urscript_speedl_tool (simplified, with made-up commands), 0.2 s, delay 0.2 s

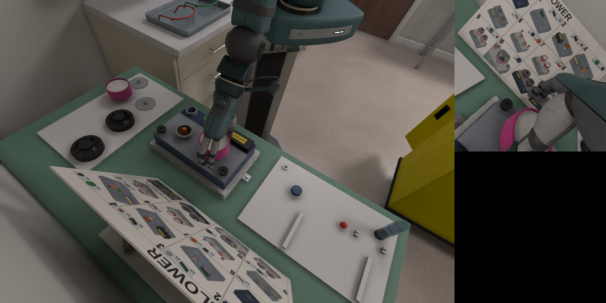R 7 436 320, 0 100 0, -50 0 -87, 93, tips 15 -9 123, 24 98 126, 6 99 125. Base. Camera 563, 5 81 58, 100 -6 0

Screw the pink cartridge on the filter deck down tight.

speedl(in_tool([-0.033, 0.143, 0.003, -0.02, 0.00, 0.06]), a=5)
rq_move(28)
set_thumb([0.002, 0.014, 0.005])
set_index([0.000, 0.000, 0.000])
set_middle([0.000, 0.000, 0.000])
set_base([0.000, 0.000, 0.00])
